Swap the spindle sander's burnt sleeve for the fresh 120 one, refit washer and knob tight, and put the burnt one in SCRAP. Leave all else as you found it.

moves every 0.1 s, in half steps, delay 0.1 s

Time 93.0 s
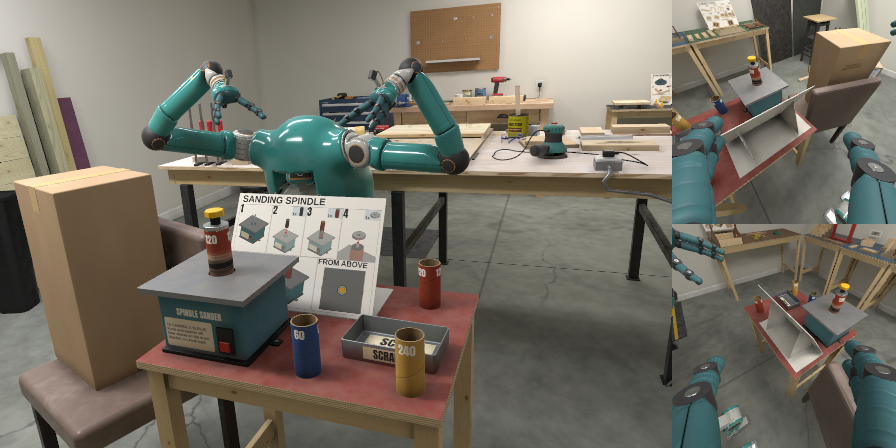C517 R426532650545558432419494442126t500425646i512574647m488574647e345548694 L513538616429555456451505587126t500575645i512426647m488426647e587573642

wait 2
B500502500
B500505499
B501507499
B501509499
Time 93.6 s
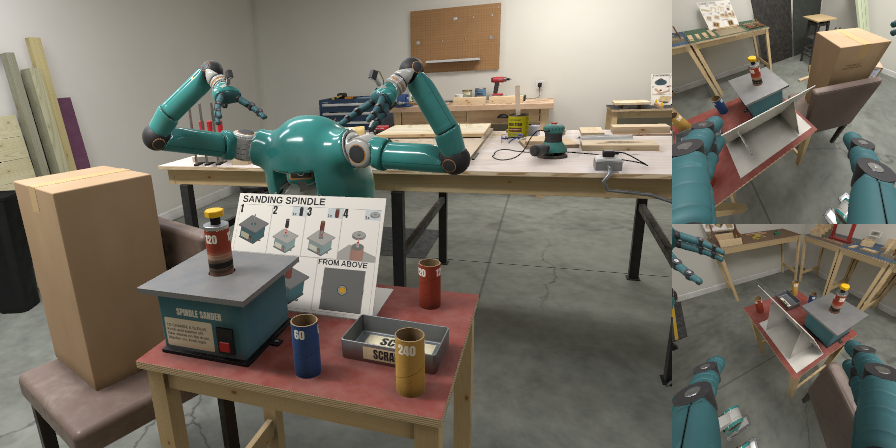C517 R427532650545558432419494442126t500425646i512574647m488574647e345548694 L514538615429555456451505587126t500575645i512426647m488426647e588573642

B501511499
B501513498
B502515498
B502517497
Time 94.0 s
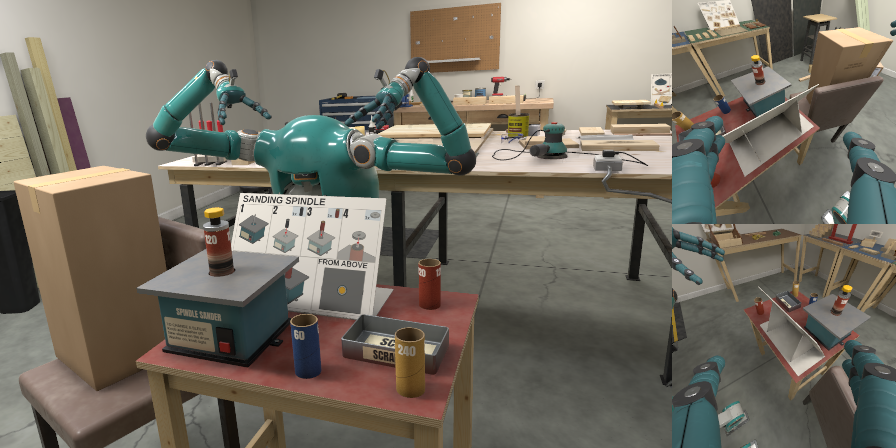C517 R431532647545558432419494442126t500425646i512574647m488574647e349548692 L518538612428555456451505587126t500575645i512426647m488426647e591573639

B502519497
B502521497
B503523497
B503525497
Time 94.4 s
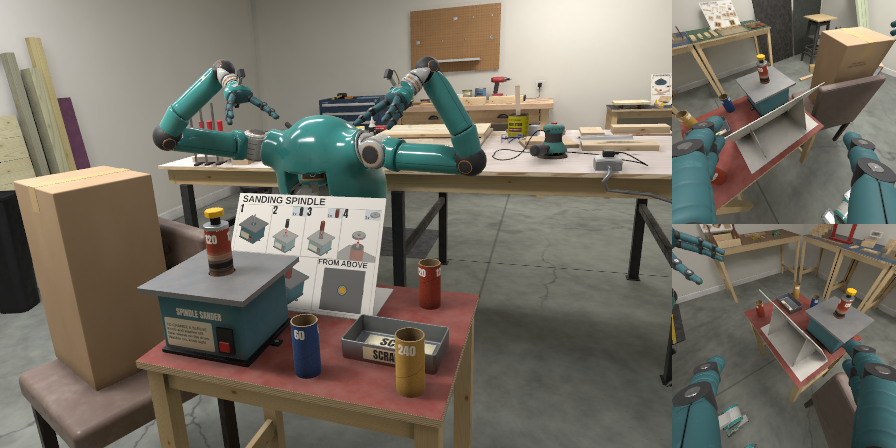C517 R438532643544558431418494443126t500425646i512574647m488574647e356548689 L525538607428555457452505587126t500575645i512426647m488426647e597573633

B503527496
B503529496
B503530496
B503531496
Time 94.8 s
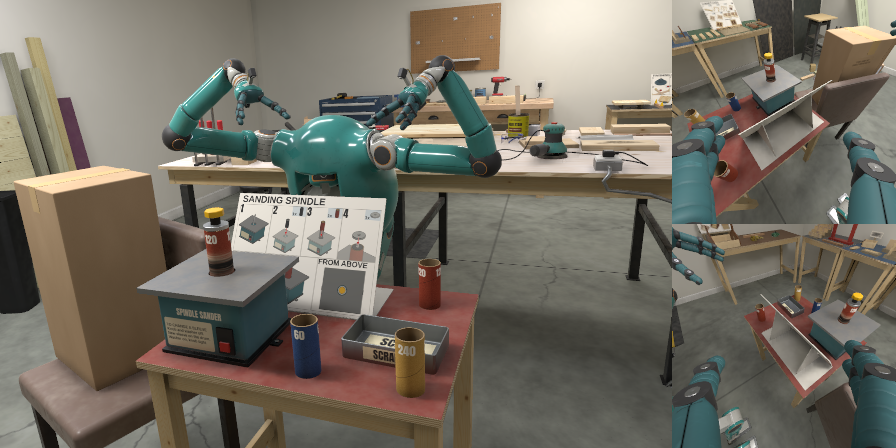C517 R447532637543558431418494444126t500425646i512574647m488574647e365548684 L533538600428555458453505588126t500575645i512426647m488426647e606573626

B503532495
B503533495
B504535495
B504536495
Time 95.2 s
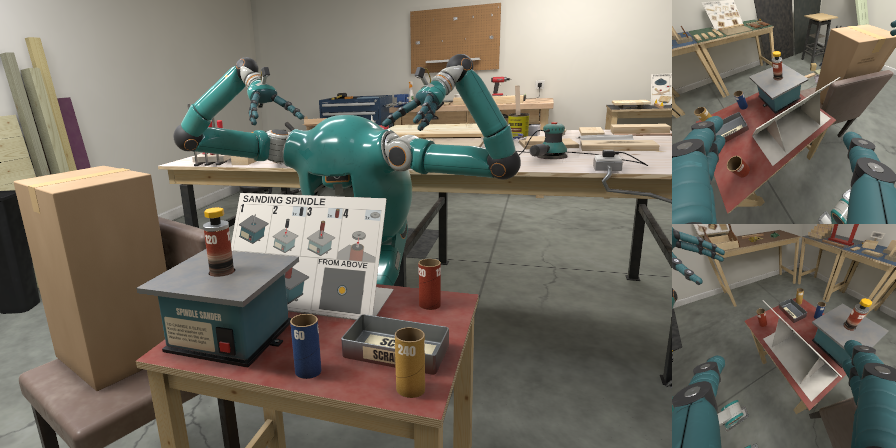C517 R456532631542558430417494445126t500425646i512574647m488574647e377548678 L542538593427555459454505589126t500575645i512426647m488426647e617573617

B504537495
B504538495
B504539495
B504539494
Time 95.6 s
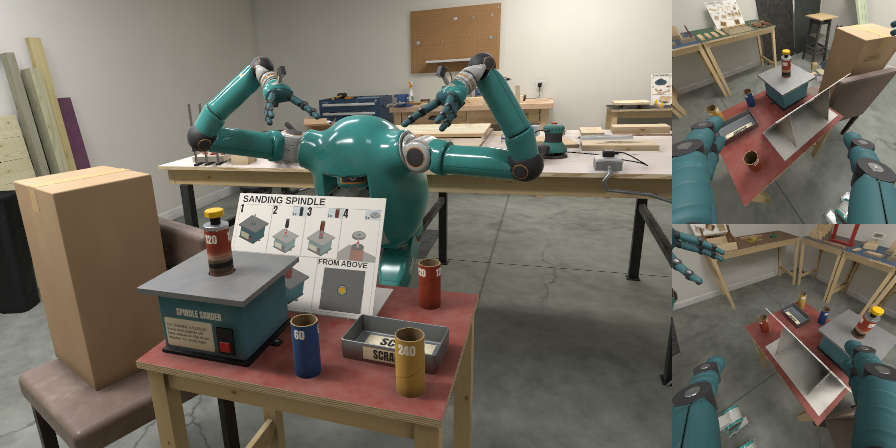C517 R470532621541558430416494446126t500425646i512574647m488574647e390548671 L555538582426555460455505589126t500575645i512426647m488426647e629573606

B504539494
B505540494
B505541494
B504540495
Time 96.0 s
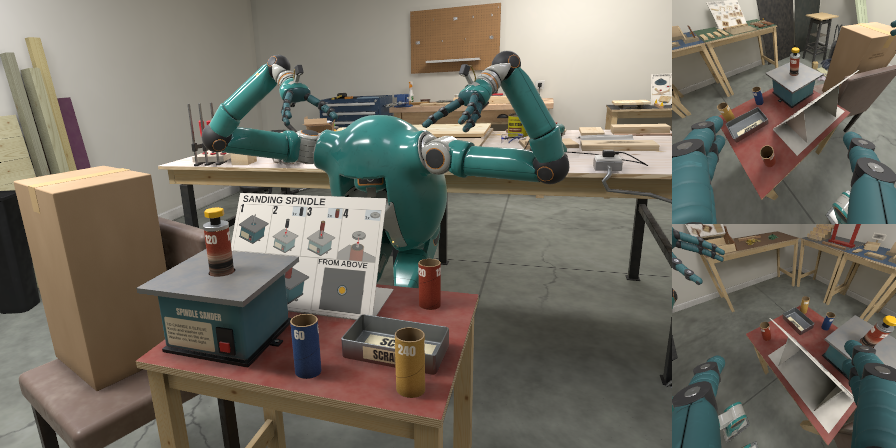C517 R483532612540558429415494448126t500425646i512574647m488574647e403548663 L568538571426555461457505590126t500575645i512426647m488426647e641573594

B504540495
B504540494
B504539494
B504539495
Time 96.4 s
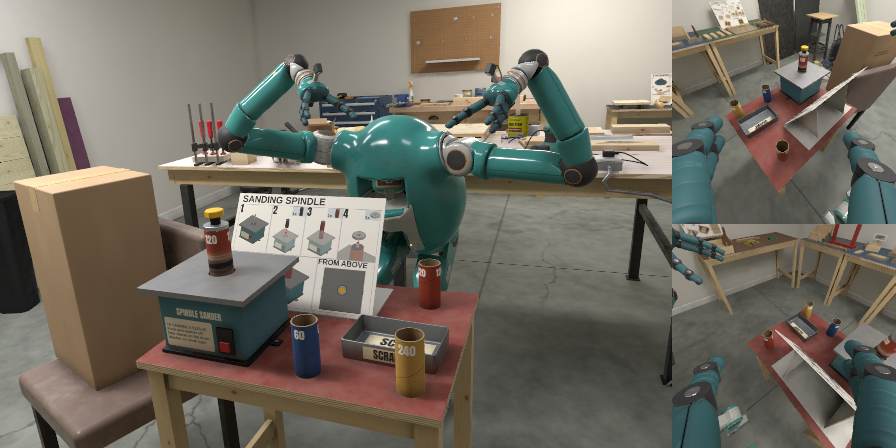C517 R496532603539558428414494449126t500425646i512574647m488574647e417548655 L580538560425555463459505591126t500575645i512426647m488426647e654573581

B504539495
B504538494
B504537494
B504537495
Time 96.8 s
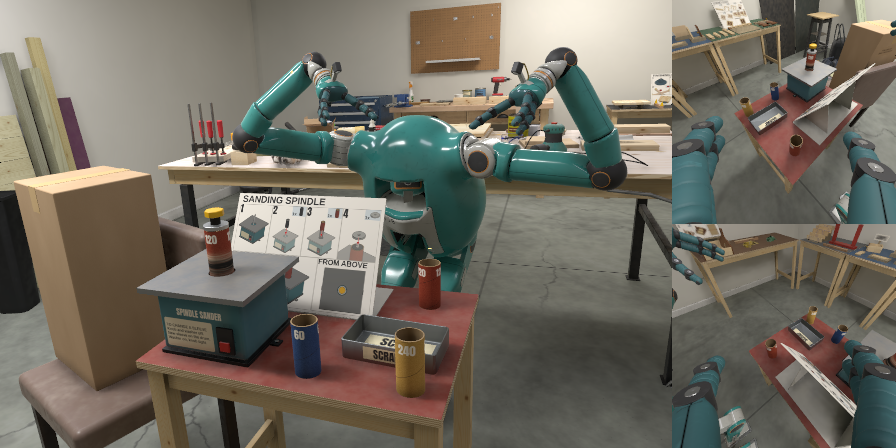C517 R509532593537558428413494451126t500425646i512574647m488574647e430548647 L592538549424555464460505592126t500575645i512426647m488426647e666573569

B504536495
B504534495
B504533496
B503532496
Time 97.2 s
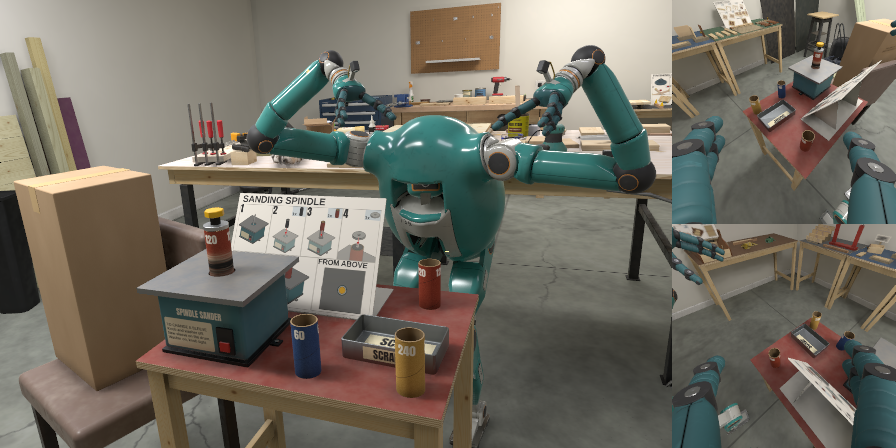C517 R520532584536558427412494452126t500425646i512574647m488574647e443548639 L602538539424555465462505592126t500575645i512426647m488426647e677573558

B503531496
B503529496
B503528496
B503526496
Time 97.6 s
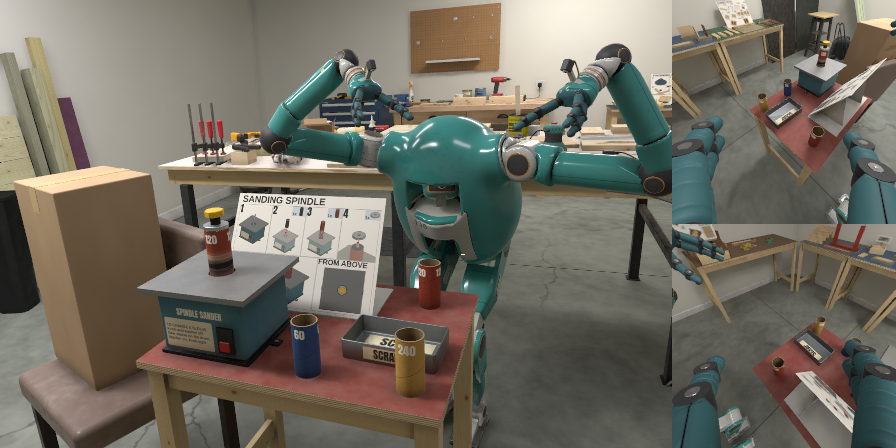C517 R529532577535558427412494453126t500425646i512574647m488574647e453548632 L611538530423555466463505593126t500575645i512426647m488426647e686573548

B503524496
B502522497
B502520497
B502519497
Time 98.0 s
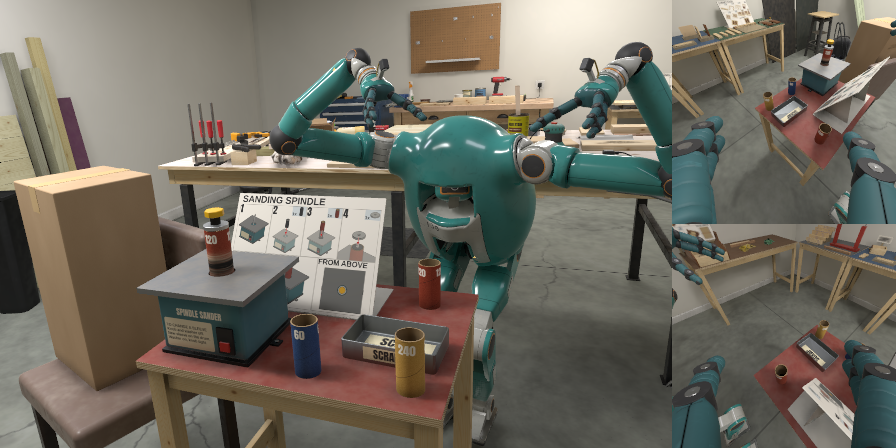C517 R536532570535558426411494454126t500425646i512574647m488574647e461548627 L618538523423555467464505593126t500575645i512426647m488426647e693573540

B502517498
B501515498
B501513498
B501510499
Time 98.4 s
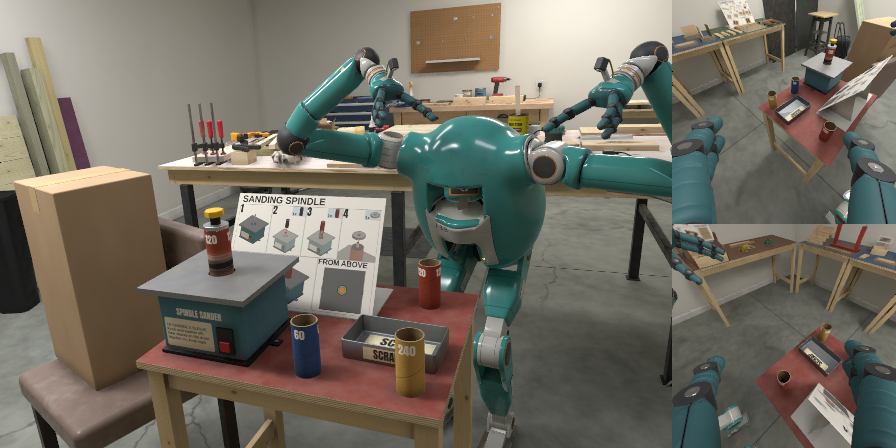C517 R541532566534558426411494455126t500425646i512574647m488574647e467548623 L622538518423555468464505593126t500575645i512426647m488426647e698573534

B501508499
B501506499
B500504499
hold
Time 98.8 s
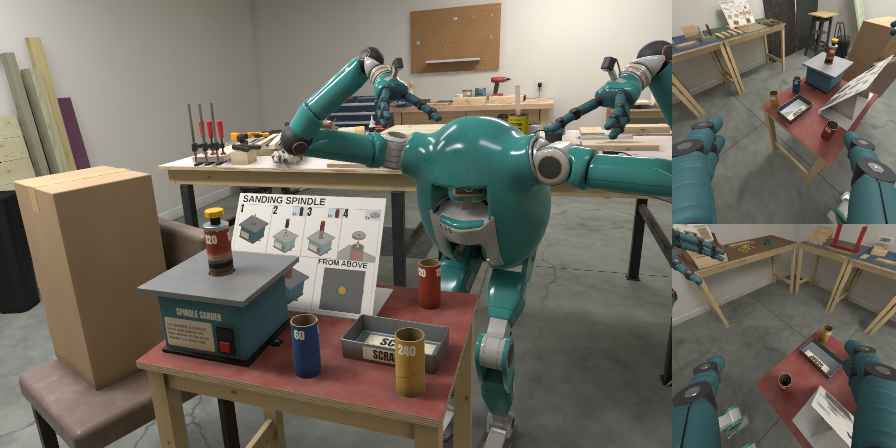C517 R543532564534558426411494455126t500425646i512574647m488574647e469548621 L624538516423555468465505593126t500575645i512426647m488426647e701573532

hold
B501502499
B501504497
B501505495
